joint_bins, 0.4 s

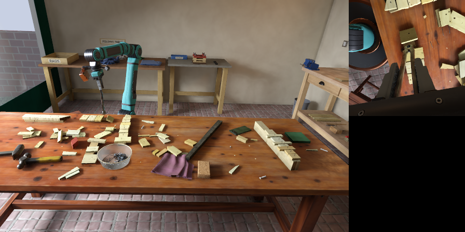R joints 21 -23 113 8 94 69, 393 -94 1034, -1 15 -99, 100 1 0, 27. Base. Camera 1882 379 1543, -90 3 -44, 2 100 4

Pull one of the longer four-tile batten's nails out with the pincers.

132 129 125 128 130 124 0 128 128 128
